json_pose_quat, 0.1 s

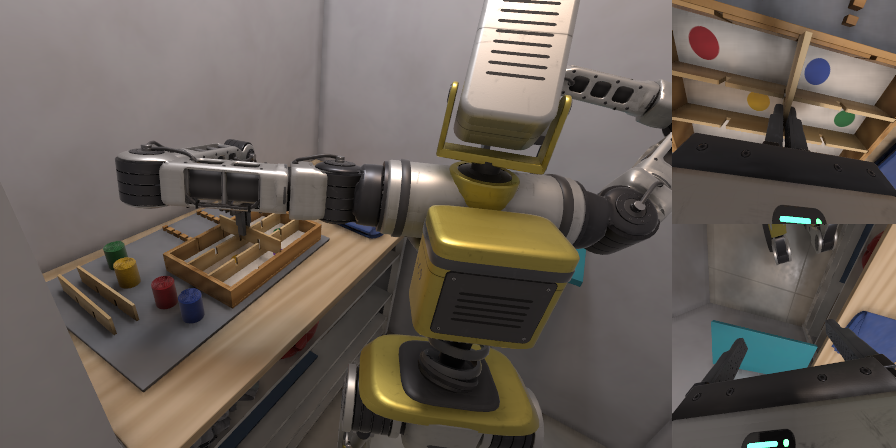R 308 -147 302, 0 0 -100, 0 100 0, 110. L 284 472 80, 0 0 -100, 90 -44 1, 5. Base. Camera -481 190 582, 86 5 -51, 10 -99 7
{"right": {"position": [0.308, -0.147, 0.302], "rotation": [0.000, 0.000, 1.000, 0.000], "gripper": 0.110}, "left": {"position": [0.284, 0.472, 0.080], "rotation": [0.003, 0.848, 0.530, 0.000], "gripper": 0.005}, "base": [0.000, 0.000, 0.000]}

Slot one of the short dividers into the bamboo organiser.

{"left": {"position": [0.283, 0.472, 0.071], "rotation": [0.004, 0.848, 0.530, -0.001], "gripper": 0.000}}
